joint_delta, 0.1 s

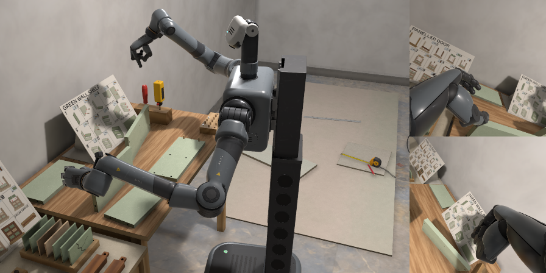R joints 48 65 -8 116 72 -99 30, 560 -263 407, 0 -1 -100, 97 25 0, 0, tips 24 44 81, 24 48 124, 6 44 75, -13 40 67. L joints 3 59 8 102 103 -48 30, 595 342 224, 16 -88 -44, -98 -18 0, 53, tips 17 -12 123, 27 -82 125, 6 -82 124, -16 -82 121. Torso joints 618. Base. Camera -96 1562 1092, 17 -86 -48, -98 -19 -1

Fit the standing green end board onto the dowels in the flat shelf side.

R500500500499500500500500t500501500i500499501m500500501r500500500 L575444470360567377326499t500500500i500500500m500501500r500500500
